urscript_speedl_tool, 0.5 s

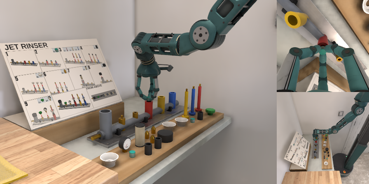R 45 295 1072, 2 100 2, -38 3 -92, 11, tips 0 -14 151, 12 7 151, -12 7 151. Base. Camera 382, 0 25 97, 100 0 0

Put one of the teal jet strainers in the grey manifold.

speedl(in_tool([0.000, 0.000, 0.011, 0.00, 0.00, 0.00]), a=5)
rq_move(245)
set_thumb([0.000, -0.026, 0.018])
set_index([0.030, 0.018, 0.032])
set_middle([-0.030, 0.018, 0.032])
set_base([0.000, 0.000, 0.000])
